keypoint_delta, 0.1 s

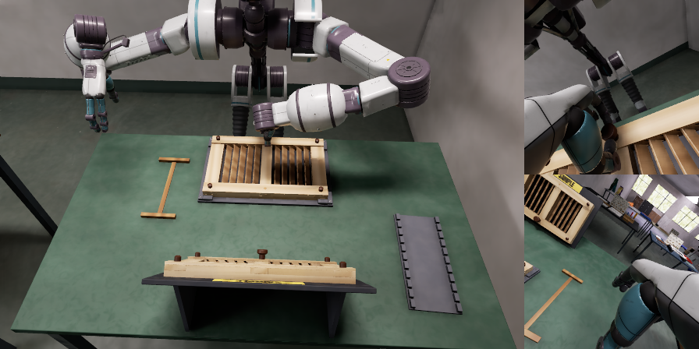R -501 776 921, 0 100 0, -4 0 -100, 119, tips 21 -14 152, 30 130 154, 6 130 155. L 15 1002 1034, 0 100 4, 14 4 -99, 13, tips 22 -34 133, 29 -80 135, 9 -56 86. Base. Camera 1055, 0 76 65, 100 0 0

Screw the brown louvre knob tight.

R500500500t500500500i500500500m500500500 L500500500497500513501502487t495490498i505510497m500500500 B500500500
